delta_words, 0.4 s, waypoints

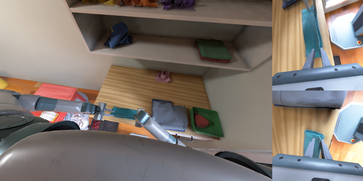R 13 804 216, -9 96 25, -17 23 -96, 24. L -211 802 255, 46 88 14, -18 24 -95, 24. Base. Head 10 58. Camera 1642, 0 85 53, 100 0 0

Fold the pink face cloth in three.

R left 2 up 2 near 8 tipaway 1 open 12 L left 1 up 3 near 8 tipaway 0 open 12 B500500500
